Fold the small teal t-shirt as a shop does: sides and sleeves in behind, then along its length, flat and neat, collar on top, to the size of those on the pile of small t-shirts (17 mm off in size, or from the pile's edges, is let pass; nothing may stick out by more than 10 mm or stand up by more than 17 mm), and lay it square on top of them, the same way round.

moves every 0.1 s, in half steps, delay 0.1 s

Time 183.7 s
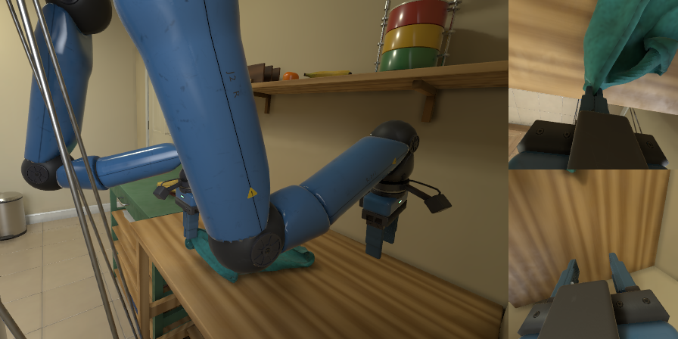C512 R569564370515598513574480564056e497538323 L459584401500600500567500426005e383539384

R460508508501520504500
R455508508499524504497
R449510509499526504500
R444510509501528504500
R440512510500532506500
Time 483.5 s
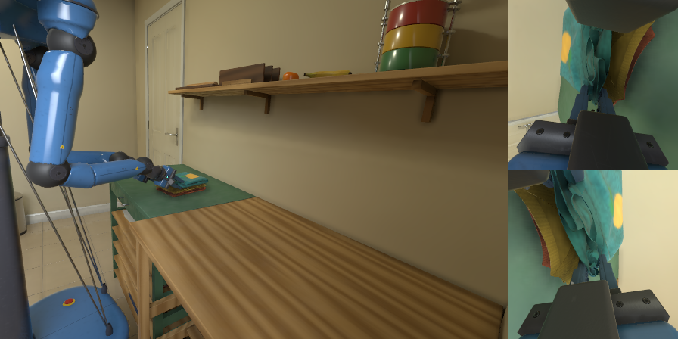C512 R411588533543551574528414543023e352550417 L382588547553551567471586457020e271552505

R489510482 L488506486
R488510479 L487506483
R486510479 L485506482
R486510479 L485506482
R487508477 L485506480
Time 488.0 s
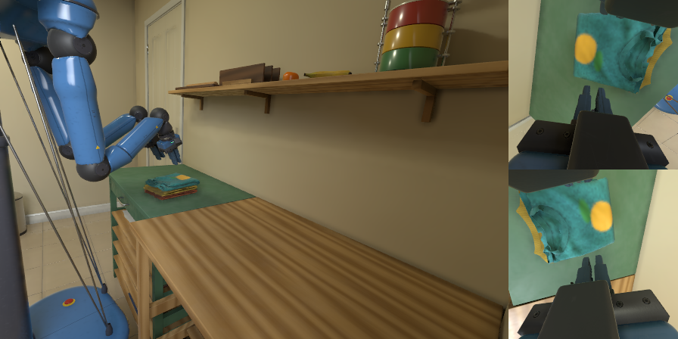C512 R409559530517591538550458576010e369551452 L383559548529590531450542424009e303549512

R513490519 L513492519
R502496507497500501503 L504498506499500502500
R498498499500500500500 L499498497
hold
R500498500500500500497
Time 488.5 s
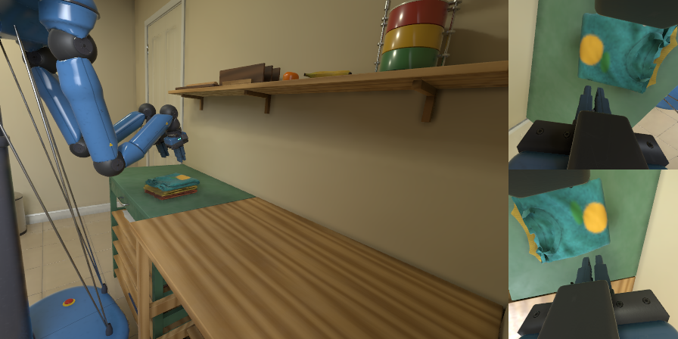C512 R411557534515593535551463577013e372550456 L385557552526592527448538423009e306547514

R500500500500500500500
hold
R500500500
hold
hold
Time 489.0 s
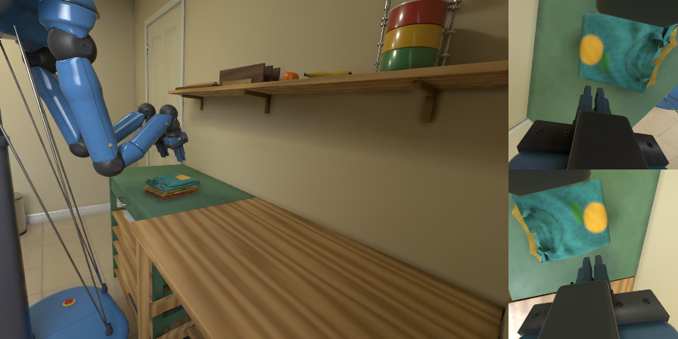C512 R411557534515593535551463577008e372550456 L385557552527592528448538423009e306547514

R492514487497500503506 L490514484495500503505
R483528474492500506511 L480528470492500506511
R480530470490500505500 L478532465492500506500
R482530471492500506515 L480530466490500505515
R483530474492500506500 L481528468489500507500
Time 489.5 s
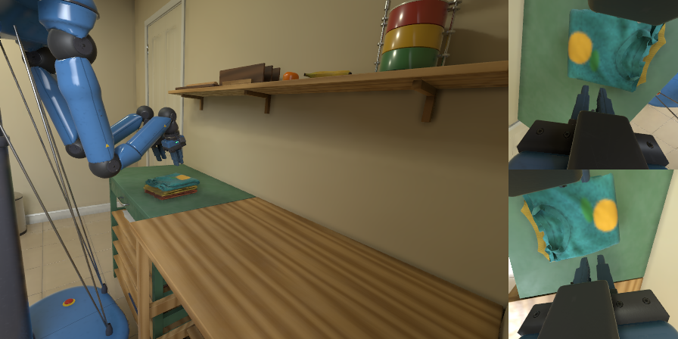C512 R408563529512595530553469579024e369551452 L381563546523595522447532421025e302549512

R485528476490500505504 L482528471491500508504
R486528479490500505500 L485528476492500506500
R488528479491500508500 L486528479490500505503
R489526482491500508500 L487526481492500506500
R490524486492500506504 L489524484492500506500
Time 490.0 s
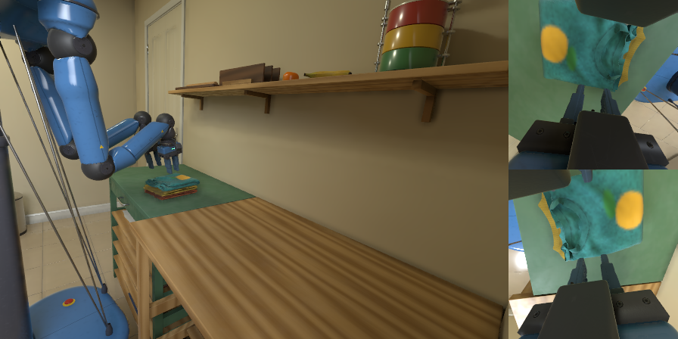C512 R404571523506598521554479581028e367552448 L377571538518597514446521419032e298550511

R491524489492500506500 L490524486492500506500
R493524489492500506500 L493524489492500506503
R496524492492500506500 L494524492492500506500
R497522495492500506500 L496522494490500505500
R497520495492500506500 L497522495490500505500
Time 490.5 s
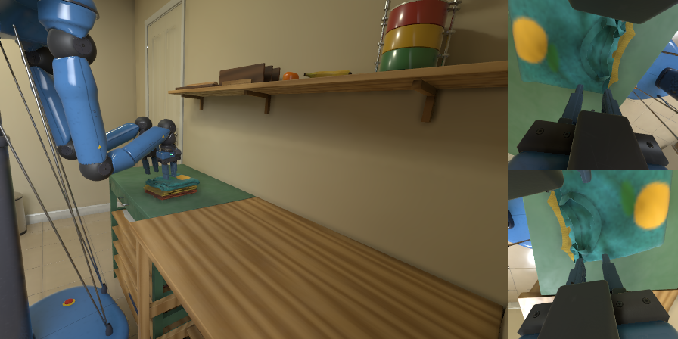C512 R403578520501599514555488583032e367552448 L374578535512599506445512417035e297550511

R497520495492500506503 L499520497492500506500
R497520497492500504500 L497518497494500506500
R498518499495500503500 L499518497494500504500
R500516500497500503500 L499518497
R500516500497500501500 L500516500497500501500
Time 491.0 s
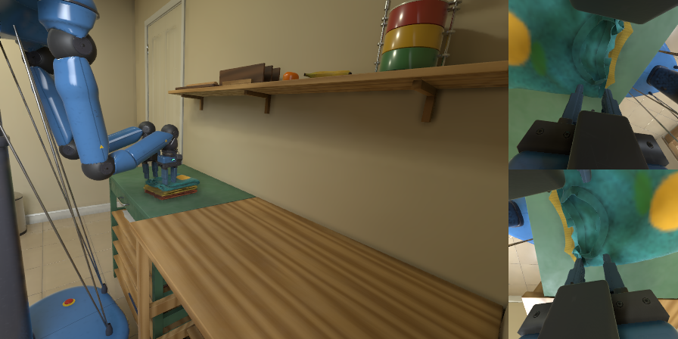C512 R402583519496600507555496583035e368551449 L374583534507600499444503417035e297550511

R500516500498500499497 L500516500
R500514500 L500514500
R500512500499500502509 L498514499
R500512500 L500512500
R500508500 L500506500
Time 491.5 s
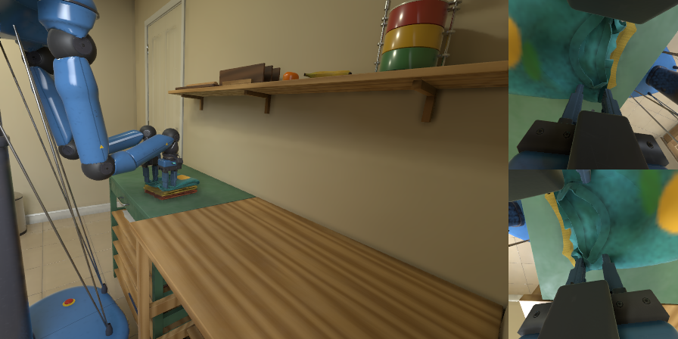C512 R402587519495600506555498583032e368551449 L374588534507600498444502417035e297550511

hold
hold
hold
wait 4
R500502500500500500495 L500502500498500499495
R500504500500500500490 L500504500498500499490
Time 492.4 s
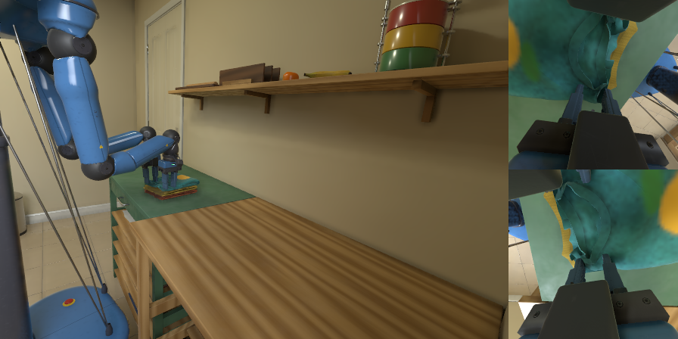C512 R402588519495600506555498583034e367551448 L374588534507600498444502417035e297550511

L500504500500500500490
R500502500 L500502500500500500490
hold
R500502500500500500497 L500500500499500502497
hold
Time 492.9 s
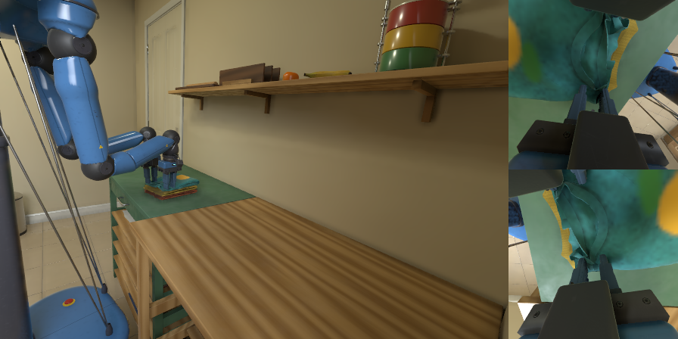C512 R402589519495600506555498583021e367552448 L374588534507600498445502417022e297550511

hold
hold
R498500499498500499493 L500502500500500500492
R500500500
hold
L500500500
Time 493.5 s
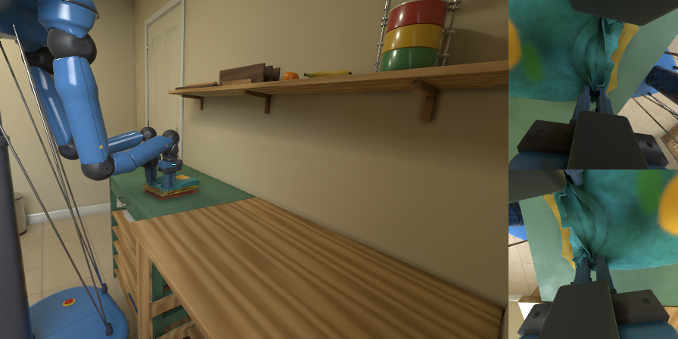C512 R402588519496600505555498583014e368551449 L374589534507600498445502417015e297550511

R500502500500500500494 L500500500500500500494
hold
hold
R500500500499500502497 L501502503500500500496
hold
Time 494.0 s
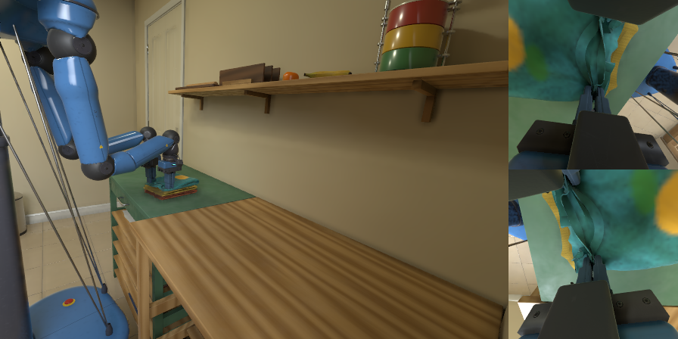C512 R402588519496600505555498583004e368551449 L374588535507600498445502417005e297550511

R502502501
hold
hold
R500500500500500500490 L500502500500500500490
hold
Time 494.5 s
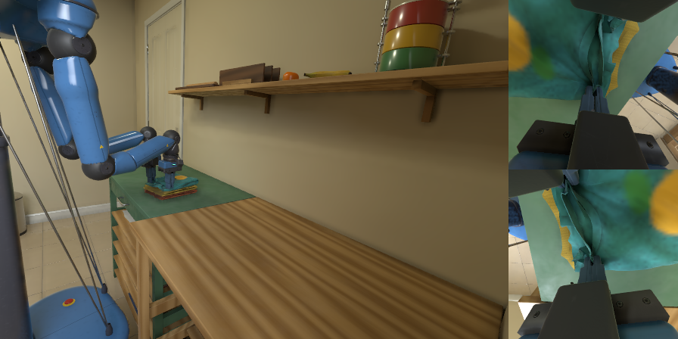C512 R402588519495600505555498583003e368551449 L374588535507600498445502417004e297550512

hold
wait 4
R502500501503500499500 L500502500
R502498501 L500500500502500501500
R500492500503500497500 L500494500504500499500
R500488500506500496500 L498492499506500496500
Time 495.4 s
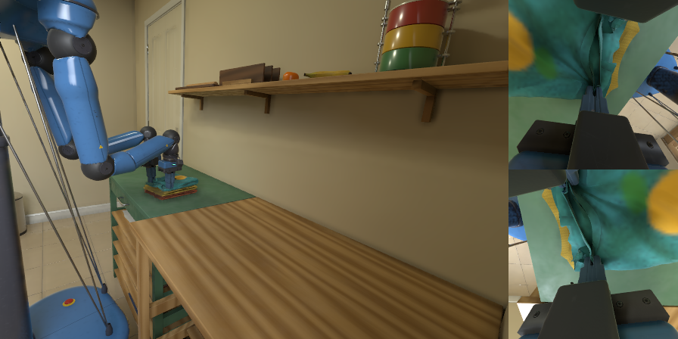C512 R402588519497600507555496583003e367552448 L374587535507600499445504417004e297550511

R500486500506500496500 L498488499506500494500
R500484500508500496500 L500484500508500494500
R498482499510500495500 L502480501508500494500
R500480500511500493500 L500480500508500494500
R500488500 L500486500
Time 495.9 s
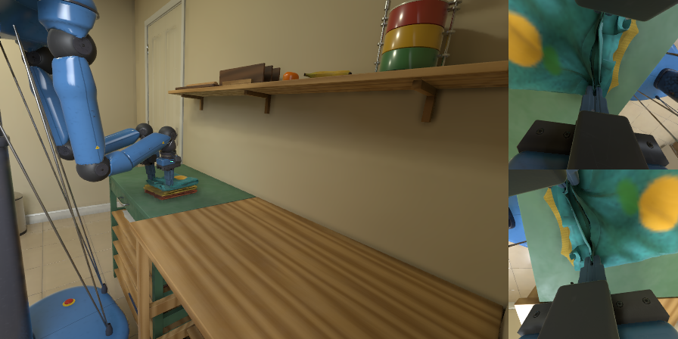C512 R402583519502599515555487582003e365552444 L374583535513599507445513417004e294551510

R500496500 L500496500503500499500
L500500500
hold
hold
hold
hold
